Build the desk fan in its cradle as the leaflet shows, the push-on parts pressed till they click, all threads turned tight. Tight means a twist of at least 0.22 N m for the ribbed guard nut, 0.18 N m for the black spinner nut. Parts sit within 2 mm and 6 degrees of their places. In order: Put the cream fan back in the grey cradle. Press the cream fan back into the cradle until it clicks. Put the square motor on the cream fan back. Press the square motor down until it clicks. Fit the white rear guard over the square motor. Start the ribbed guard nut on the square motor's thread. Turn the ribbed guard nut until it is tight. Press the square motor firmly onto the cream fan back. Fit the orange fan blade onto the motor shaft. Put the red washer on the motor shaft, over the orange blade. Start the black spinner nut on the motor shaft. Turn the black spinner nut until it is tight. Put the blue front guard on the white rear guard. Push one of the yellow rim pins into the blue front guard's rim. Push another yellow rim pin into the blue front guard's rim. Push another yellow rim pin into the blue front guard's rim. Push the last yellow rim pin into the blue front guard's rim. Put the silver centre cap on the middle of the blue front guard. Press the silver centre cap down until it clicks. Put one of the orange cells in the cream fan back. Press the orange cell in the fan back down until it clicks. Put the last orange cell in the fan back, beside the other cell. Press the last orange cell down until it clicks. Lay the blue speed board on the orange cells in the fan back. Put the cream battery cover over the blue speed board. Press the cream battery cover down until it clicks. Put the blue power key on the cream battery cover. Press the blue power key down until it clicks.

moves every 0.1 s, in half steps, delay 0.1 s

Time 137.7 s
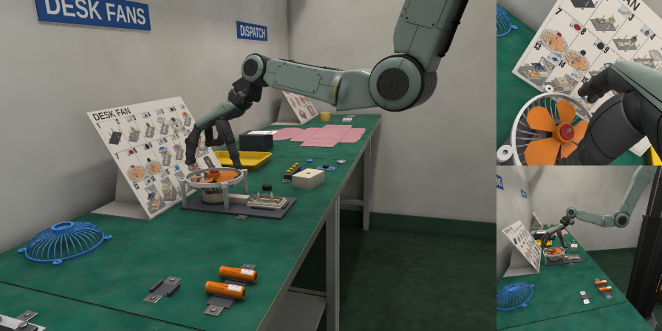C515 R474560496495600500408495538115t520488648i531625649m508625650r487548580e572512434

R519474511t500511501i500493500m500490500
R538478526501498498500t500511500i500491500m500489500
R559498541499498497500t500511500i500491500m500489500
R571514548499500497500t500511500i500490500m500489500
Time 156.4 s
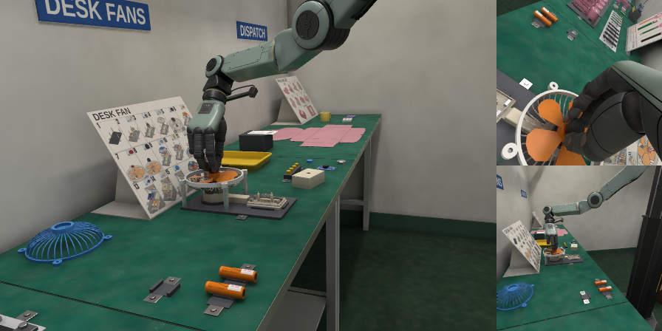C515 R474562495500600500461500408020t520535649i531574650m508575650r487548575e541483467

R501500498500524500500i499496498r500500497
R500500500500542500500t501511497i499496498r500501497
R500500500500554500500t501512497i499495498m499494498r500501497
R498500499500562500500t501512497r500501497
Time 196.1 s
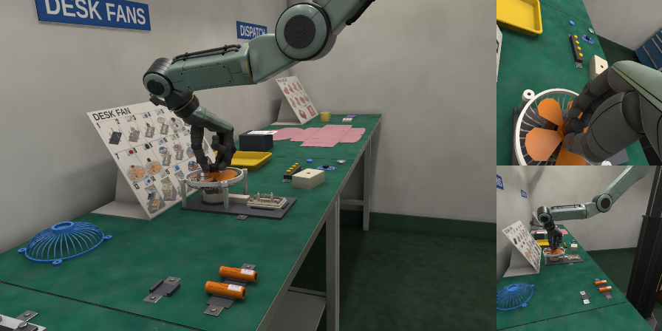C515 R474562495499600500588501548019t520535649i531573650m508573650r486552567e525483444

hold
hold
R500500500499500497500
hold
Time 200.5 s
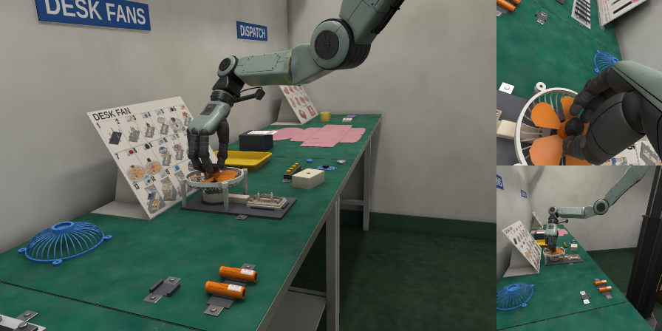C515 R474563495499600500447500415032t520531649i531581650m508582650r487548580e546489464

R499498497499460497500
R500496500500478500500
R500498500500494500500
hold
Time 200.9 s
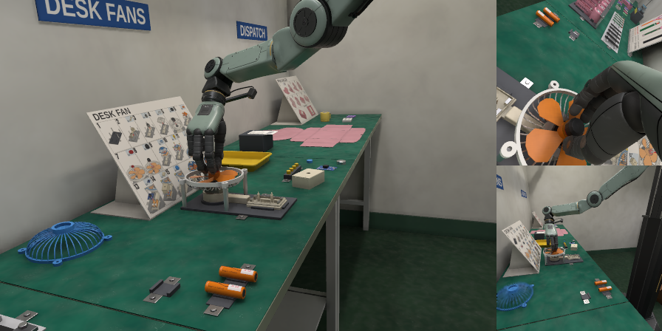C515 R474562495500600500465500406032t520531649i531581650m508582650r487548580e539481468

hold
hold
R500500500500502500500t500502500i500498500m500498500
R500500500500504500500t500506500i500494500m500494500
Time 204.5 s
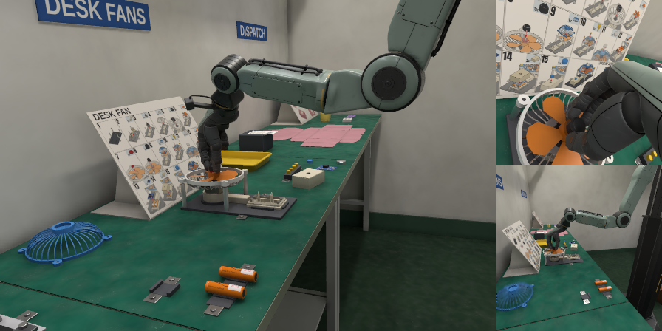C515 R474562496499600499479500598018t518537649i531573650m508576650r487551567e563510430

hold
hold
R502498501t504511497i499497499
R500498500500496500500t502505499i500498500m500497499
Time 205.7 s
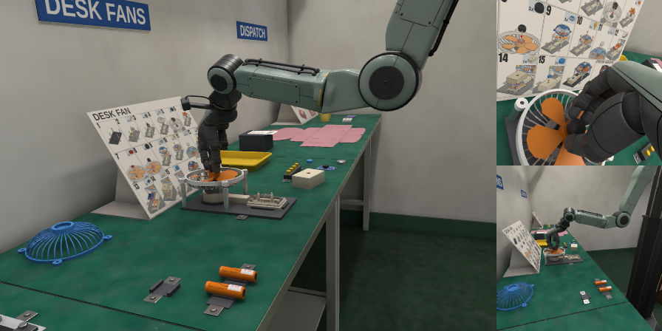C515 R474562496500600500450500587031t518531649i531579650m508581650r487550570e568512429

R500500500500480500500t501500499r500499507
Rr500499506
Rt500501500r500499505
Rt500500501m501498499
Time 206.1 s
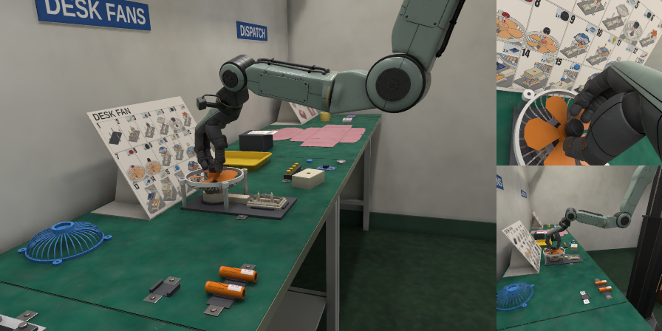C515 R474562496500600500443500582032t519530648i531580650m508582650r487549578e569512430

Rt500503500i500497500m501495499
Rt500505500i500495500m500494500r500500501
Rt500506500m500495500
Ri500495500m500495500
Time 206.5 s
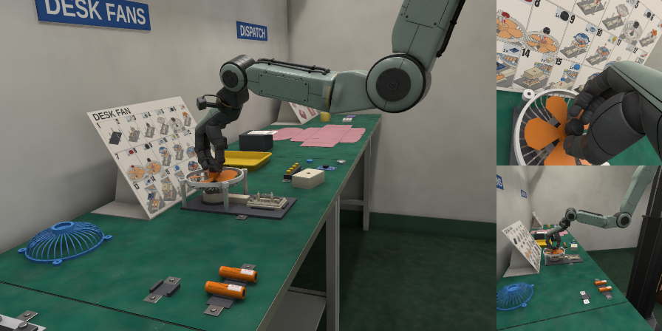C515 R474562496500600500443500582023t519534649i531576650m508576650r487549580e569512430

Rt500499500i500495500m500495500
Rt500501500i499500500m500499500
Rt501514497i499497499m499496498r500500498
Rt503525493i498492497m499492496r500500496
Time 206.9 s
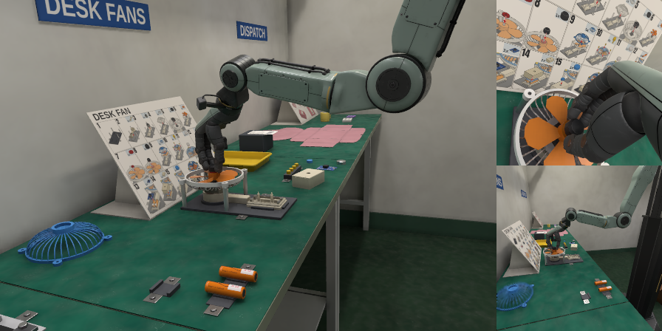C515 R474562496500600500443500582021t519534649i531575650m508574650r487549580e569512430

Rt503530489i498487495m499488494
Rt503527490r500500496
R500500500500508500500t503527490i498485495m500487494r500500497
R502498501500518500500r500500497
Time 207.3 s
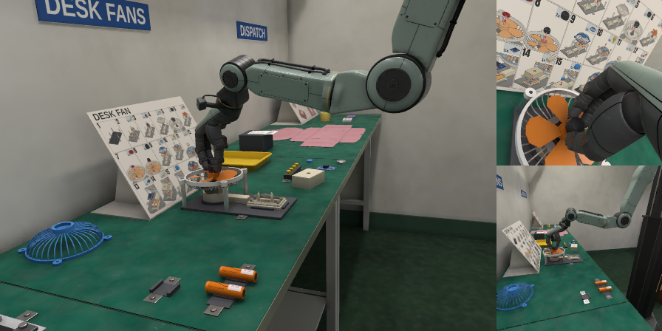C515 R474563496500600500443500582017t519537648i531574650m508573649r487549575e568512429

R502498501500532500500r500501497
R500498500500544500500
R498500499500554500500t506528491i497487496r500501497
R500500500500560500500
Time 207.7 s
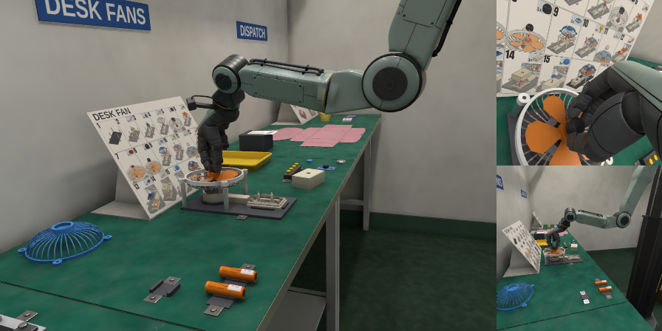C515 R474563496500600500468500595017t516537648i531573649m509574650r487550571e564511429

R502498501501564498500t508528490m498486494r500501497
R500498500501566498500
R500500500500566500500
R502500501498566499500t510528491r500501499
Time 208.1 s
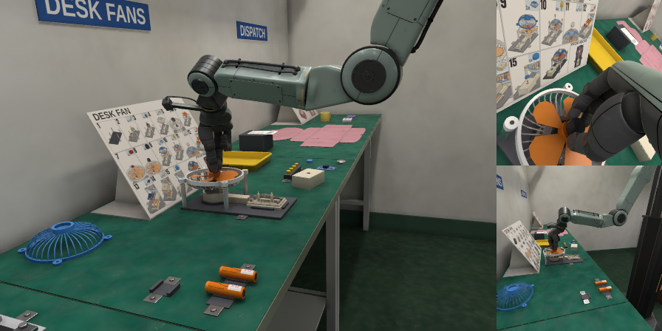C515 R474562495499600500516500599017t515537648i531573650m507574650r487551568e552506432

R502500501499566497500
R502498501499566497500
R502498501500548500500
R502498501500522500500t513527491m500486494
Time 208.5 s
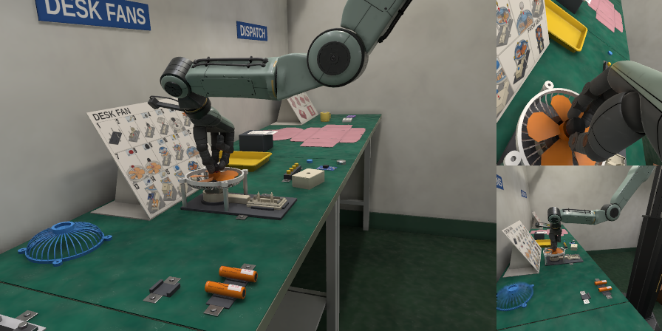C515 R474563495500600500560500580015t513538648i531572650m507574650r487552567e539497436

hold
Rt515527490
hold
R502498501498516499500
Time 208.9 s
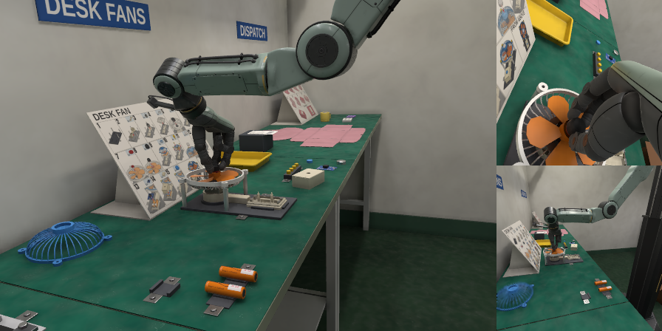C515 R474563495500600500563500577015t514538648i531571649m507573650r487552567e538496437

R502498501498536499500
R502498501500536500500
Rt516528490i497488495
hold
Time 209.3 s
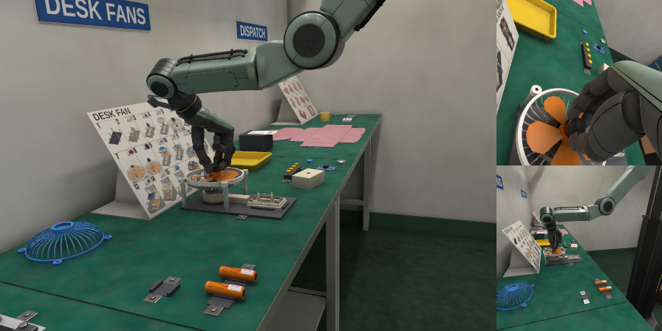C515 R474563496500600501577500564015t514538648i531571649m507574650r487552567e532491440

hold
Rt512520494i498492497m500490496
Rt503506499i499497499m500497499
Rt499500500i500501500m500501500
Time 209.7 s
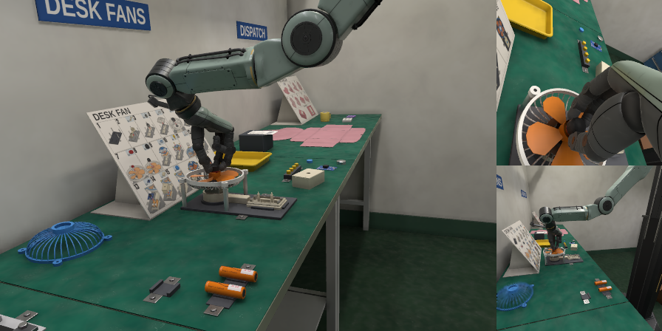C515 R474563496500600500577500564016t514538648i532571649m507574650r487552567e532491440

Rt500499500
Ri500501500m500501500
Rt501500500i500501500
R500498500t501498500i500503500m500503500
Rt503495500i499508500m500506500r500498504
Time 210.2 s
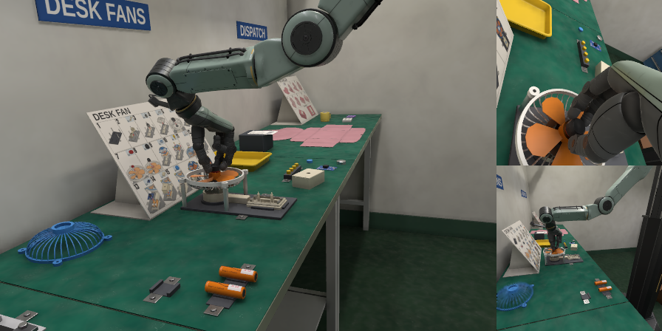C515 R475562496500600500578500563022t513534649i532574649m507576650r487552567e532490440

Rt506495500i499508501r500497507
Rt505497500i499505501m501503500r500497508
Rt503500500i500501500r500499507
Rr500500505
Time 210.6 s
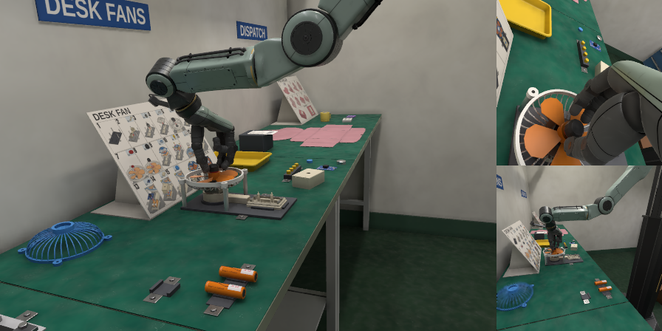C515 R475562496500600500578500563032t519530649i531582650m508581650r487548576e532490440

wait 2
Rr500500501
hold
R500496500
R500482500
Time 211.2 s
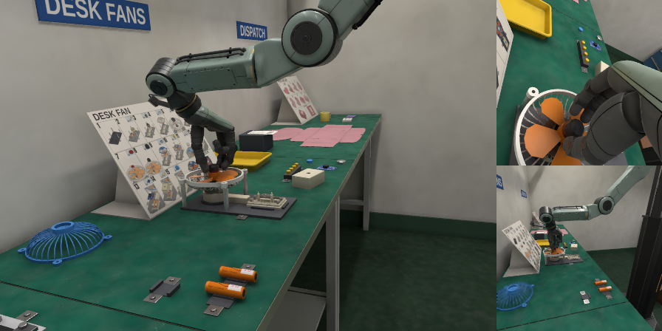C515 R475562496500600500578500563031t519531649i531581650m508581650r487548580e532491440

R500470500
R500468500
R501472498
R500484500
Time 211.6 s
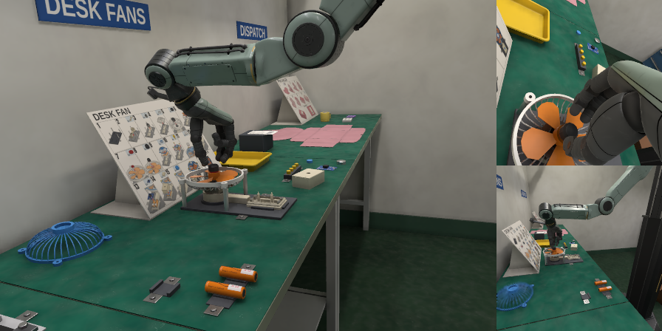C515 R474556496500600500578500563031t519531649i531581650m508581650r487548580e533491440

hold
hold
hold
R491482492500492500500t500498500i500503500m500503500
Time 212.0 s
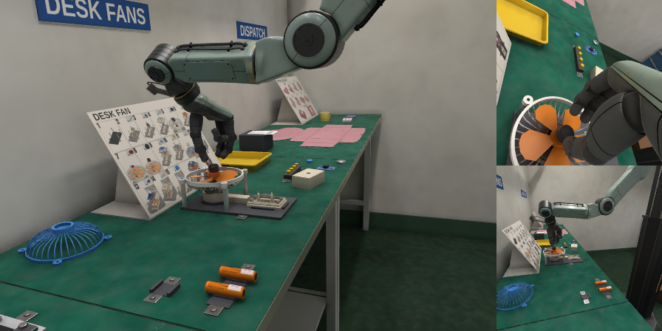C515 R474555496500600500578500563031t519531649i531581650m508581650r487548580e533491440

R479464485500482500500t500494500i500506500m500506500
R468472476500474500500t500491500i500509500m500509500
R459490471500468500500t500490500i500510500m500510500
R456498469500464500500t500490500i500510500m500510500
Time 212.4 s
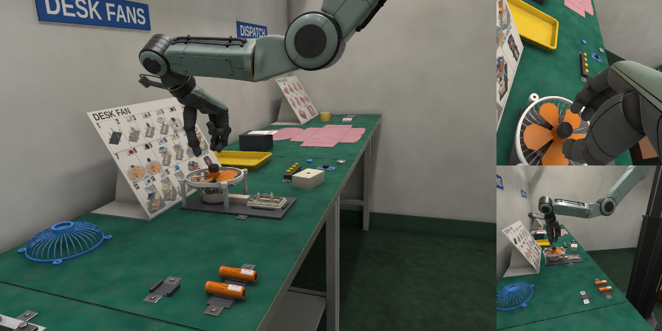C515 R469550492500600500567500574046t519524649i531589650m508589650r487548580e532492436

R455498470500462500500i500506500m500506500
R453498469500462500500
R456498469500464500500
R456498469499464502500
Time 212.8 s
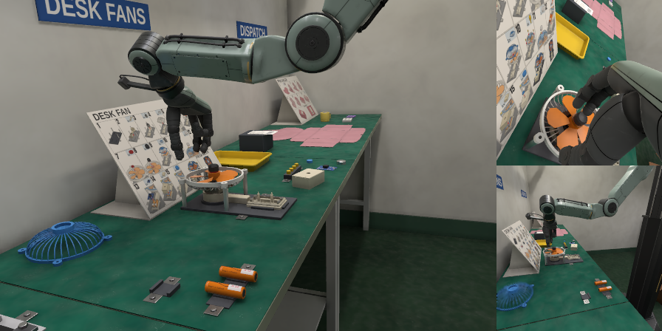C515 R459549485501600500543500590062t519516649i531596650m508597650r487548580e532493431

R456500469501464503500
R456498469501464503500
R459498471500466500500
R475500483500478500500
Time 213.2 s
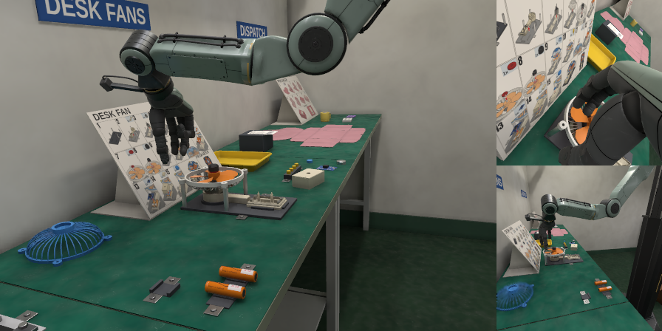C515 R448549477501600500514500599062t519516649i531596650m508597650r487548580e532494428

R491500495
hold
hold
hold
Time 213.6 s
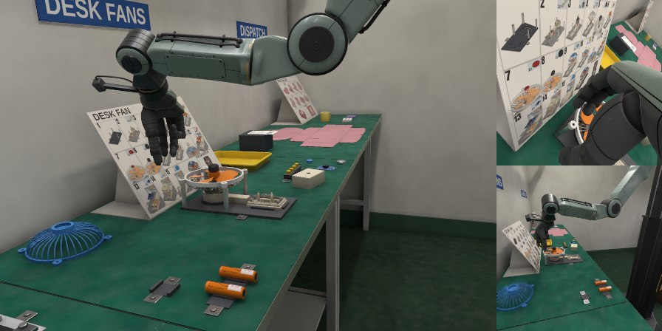C515 R447549476500600500510500599062t519515649i531596650m508597650r487548580e532494427

hold
hold
hold
Re500514500
R500498500e500522500
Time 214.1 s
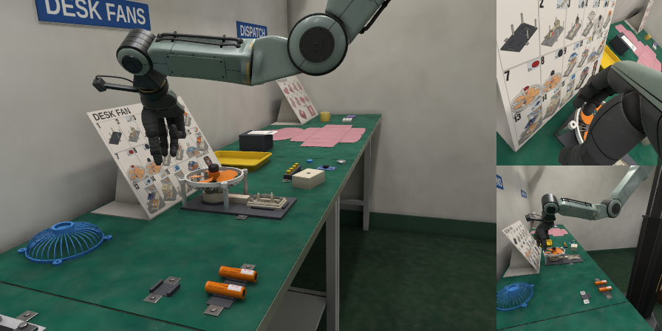C515 R447549476500600500511500599062t519515649i531596650m508597650r487548580e532495427

Re499526502
Re497526501
Re497530501
Re496532502
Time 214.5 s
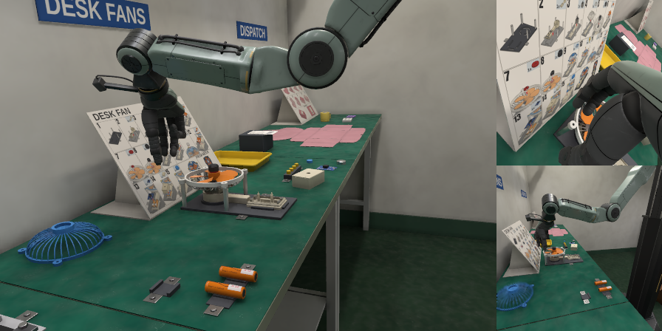C515 R447549476500600500511500599062t519515649i531596650m508597650r487548580e532501427

Re495534501
Re495536501
Re493536503
Re492534502
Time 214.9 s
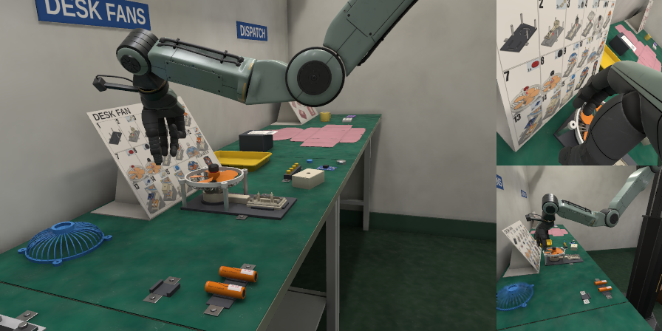C515 R447549476500600500511500599062t519515649i531596650m508597650r487548580e530509428

Re492532502
Re492530502
Re492528502
Re493524503
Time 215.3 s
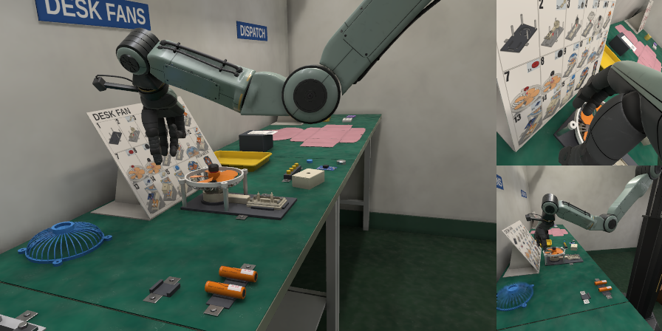C515 R447549476500600500511500599062t519515649i531596650m508597650r487548580e529516428

Re495518501
R502502501e496514502
Re497510501
hold
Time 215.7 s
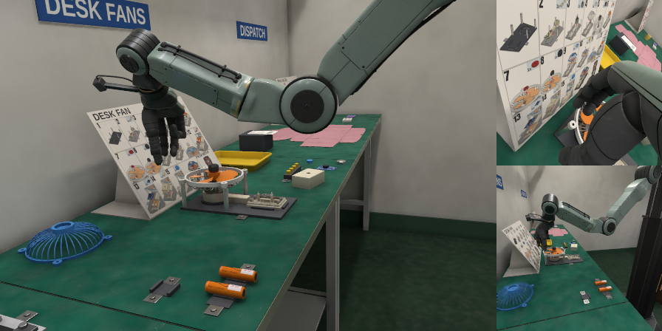C515 R447549477500600500511500599062t519515649i531596650m508597650r487548580e528520428

hold
hold
R497500498500498500500
R479500488500484500500
R462500474500470500500
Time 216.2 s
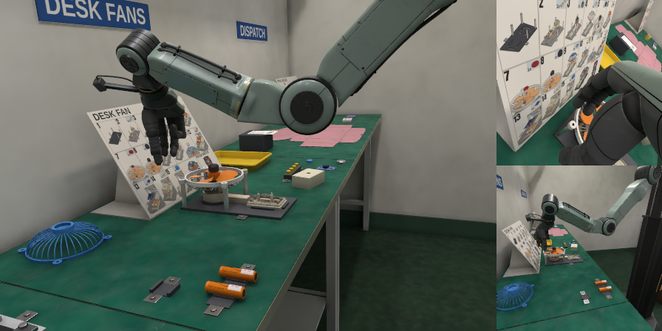C515 R446549476500600500509500600062t519515649i531596650m508597650r487548580e527519428

R456498469500464500500
R455498466499462502500
R456498469499464502500
R458500470499464502500
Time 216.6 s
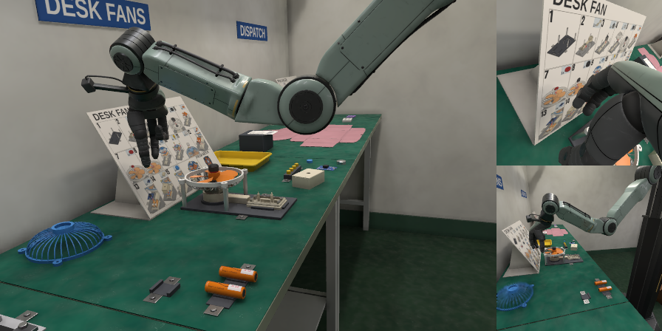C515 R435548469501600500478500598062t519515649i531596650m508597650r487548580e526519426

R456500469499462502500
R456498469500462500500
R456498469502464501500
R456498469501464503500
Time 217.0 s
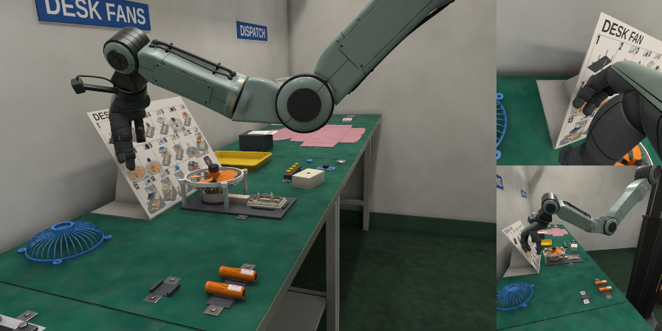C515 R427548462501600500454500589062t519515649i531596650m508597650r487548580e524517425

R455498470499462502500
R455498470499462502500
R456498469499464502500
R454498467499464502500
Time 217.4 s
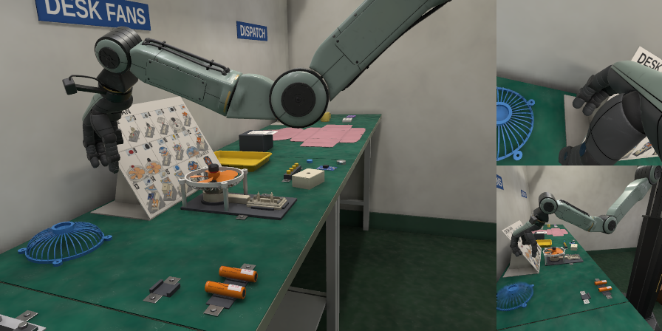C515 R415548455501600501429500570062t519515649i531596650m508597650r487548580e521514424

R454500467499462502500
R455502470499462502500
R457508471499464502500
R457518471499464502500
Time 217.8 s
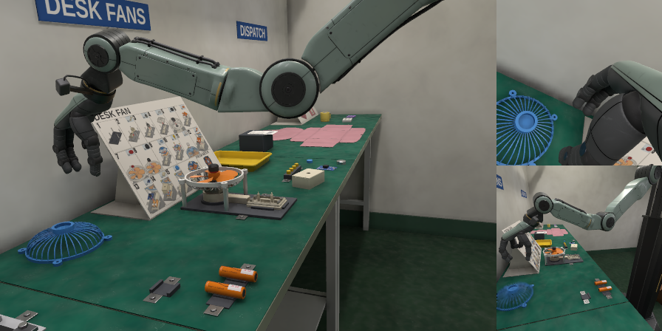C515 R405549448501600501412500547062t519515649i531596650m508597650r487548580e517509425

R459540471499466502500
R465558476498472503500
R479562485499482502500
R491552495499492502500
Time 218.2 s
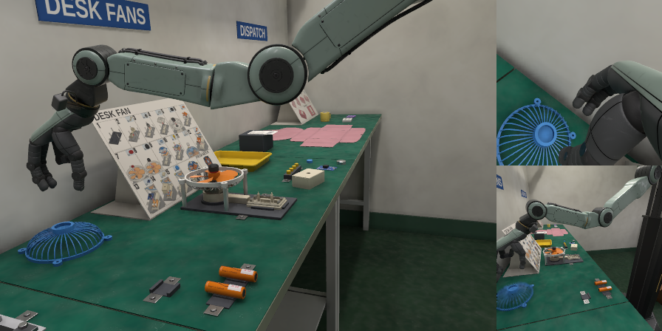C515 R398558443501600500404501529062t519515649i531596650m508597650r487548580e513504426

R499532497
hold
R500502500499500502500
hold
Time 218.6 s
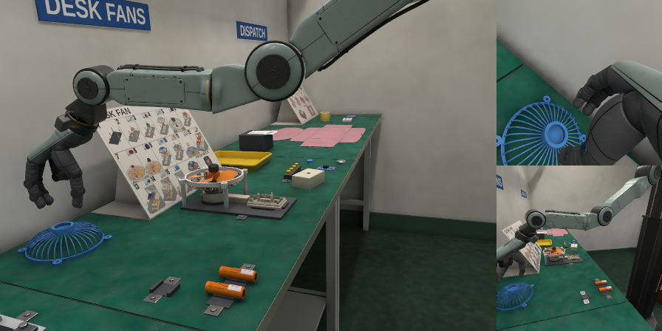C515 R398563442500600500404500527062t519515649i531596650m508597650r487548580e513504426

hold
R500520496
R499538490
R499546490
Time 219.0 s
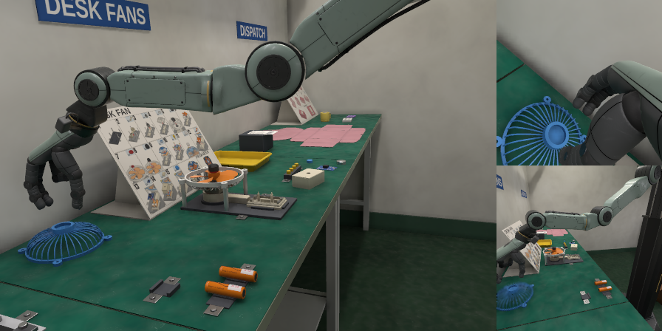C515 R398567442500600500404500527062t519515649i531596650m508597650r487548580e513504426

R498542492
R500534496
R500524500
R500512500
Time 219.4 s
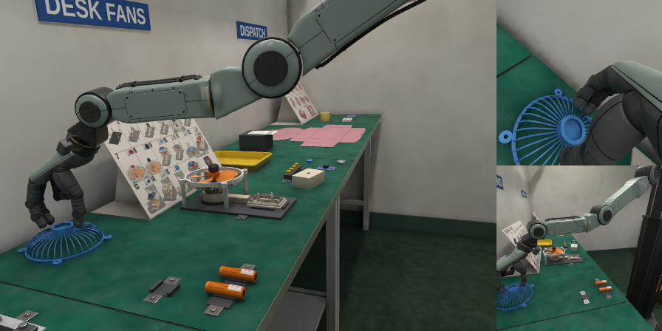C515 R397575440500600500404500527062t519515649i531596650m508597650r487548580e511502425

hold
hold
Rt501506500i500496500m500496500
Rt501507500i500495500m500495500
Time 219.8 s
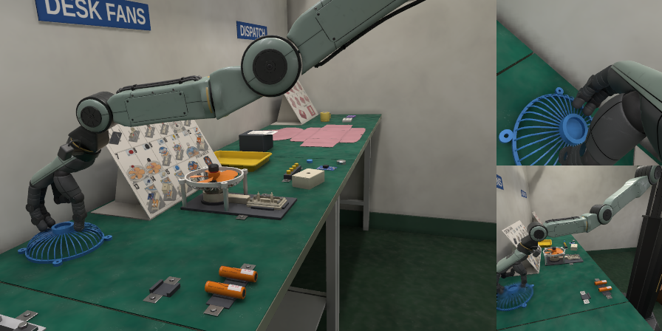C515 R397576440500600500404500527062t519516649i531596650m508596650r487548580e511502425

Ri500495500m500495500
Rt500504500i500495500m500495500
Rt500503500i500495500m500495500
Rt500503500i500495500m500495500
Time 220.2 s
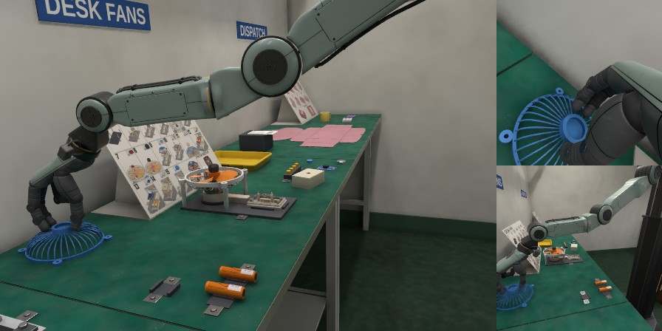C515 R397576440500600500404500527047t520523649i531589650m508591650r487548580e511502425

Rt500503500i500495500m500495500
Rt500504500i500495500m500495500
Rt500499500i500495500m500495500
Ri500495500m500495500
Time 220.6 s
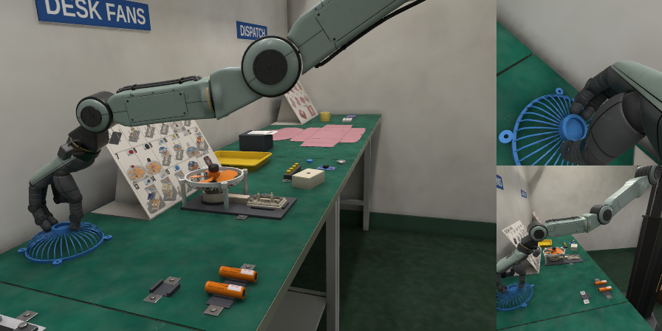C515 R397576440499600500404499527041t520525649i531583650m508587650r487548580e511502425

Ri500499500m500495500
Ri500501500m500495500
Rm500495500
Rm500495500
Rt500504500i499498500m500499500
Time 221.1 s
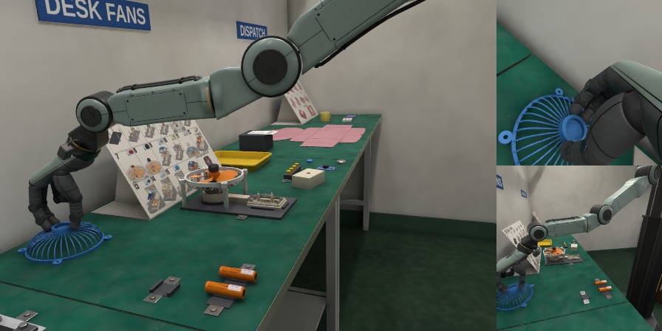C515 R397575441499600500404499527039t520524649i531582650m508582650r487548580e511502425

Rt500508499i499496499m500497498r500500497
Rt500509499i499496499r500500496
Rt500508499i500495499m499495499
Rr500500497
Rr500500497
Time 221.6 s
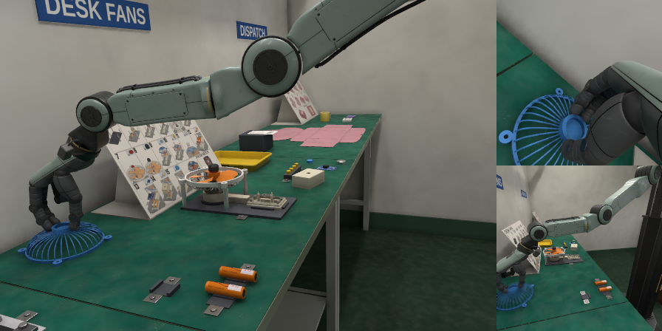C515 R397575440499600500404499527036t519526649i531581650m508582650r487548576e511502425

Rm500496499r500500497
Rr500501497
Rt501508499r500501497
R502496501
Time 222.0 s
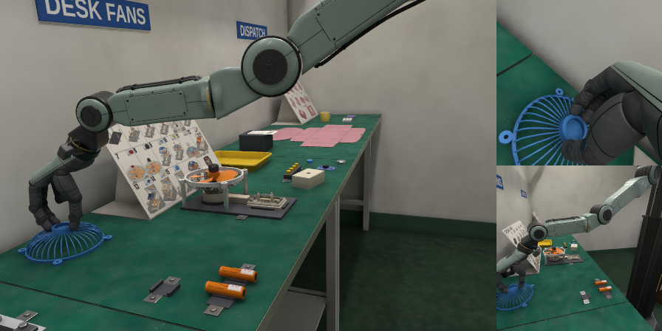C515 R397575440499600500404499527036t519526649i531580650m508581650r487549571e511502425

R502478501r500501497
R500450500
R500422500
R503406502r500502499
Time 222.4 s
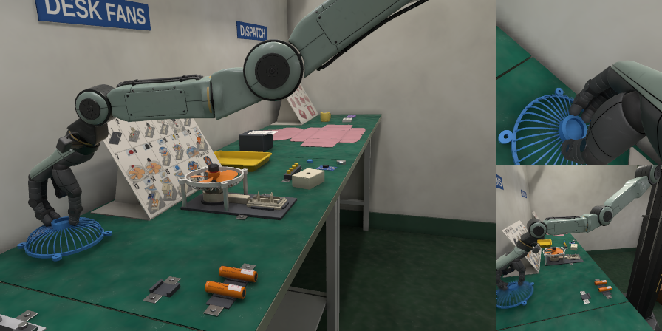C515 R397566440500600500404500527036t519526649i531580650m508581650r487550568e513504425

R511400505
R523404509
R537412516
R555426522499498497500
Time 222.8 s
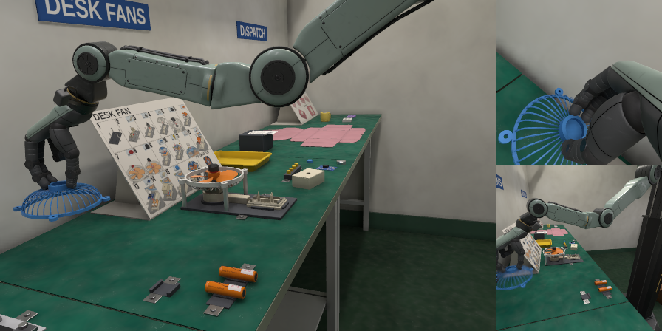C515 R401547442499600500404499527036t519526649i531580650m508581650r487552568e516508426

R571446529499496497500
R582464534
R590480536499496497500
R595494539499496497500
